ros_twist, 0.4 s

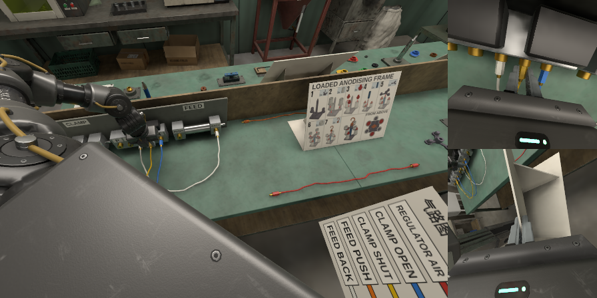R 330 -375 320, 6 62 -79, 53 -69 -50, 3. L 353 580 62, 18 16 -97, 70 -71 1, 15. Base. Head 33 55. Camera 111 39 738, 48 31 -82, 54 -84 0

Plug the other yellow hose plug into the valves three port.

right_twist: {linear: {x: 0.000, y: 0.000, z: 0.000}, angular: {x: 0.00, y: 0.00, z: 0.00}}
right_gripper: {position: 0.000}
left_twist: {linear: {x: 0.001, y: 0.000, z: -0.002}, angular: {x: 0.00, y: 0.00, z: 0.00}}
left_gripper: {position: 0.028}
cmd_vel: {linear: {x: 0.000, y: 0.000}, angular: {z: 0.000}}
head: {pan: 0.00, tilt: 0.00}
